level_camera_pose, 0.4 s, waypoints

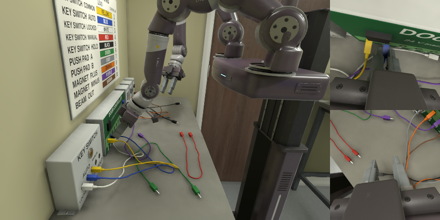R 17 248 902, -27 81 -51, -87 2 49, 31. L -171 357 650, -56 83 -1, -1 1 100, 11. Base. Camera 419, 1 36 93, 100 -4 0
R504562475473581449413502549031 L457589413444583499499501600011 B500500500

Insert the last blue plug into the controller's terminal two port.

L454589413443582499498501600000
